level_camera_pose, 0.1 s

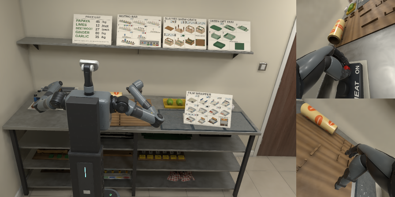R -55 930 1885, 0 100 0, 2 0 100, 96, tips 16 -10 123, 29 103 124, 6 104 125, -18 104 121. L -712 1073 2037, 6 100 4, -83 7 -55, 14, tips 16 -30 123, 25 -59 124, 6 -62 125, -14 -43 56. Base. Camera 1131, 2 43 90, 100 -6 0
R486733721500600500502500600096t500500500i500500500m500500500r500500500 L322768759506600504417507445014t500500500i500500500m500500500r500500500 B500500500

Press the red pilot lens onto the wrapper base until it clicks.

R486733721500600500502500600095 L322768759506600504417507445029t500507499i501490500m500491499r500503506
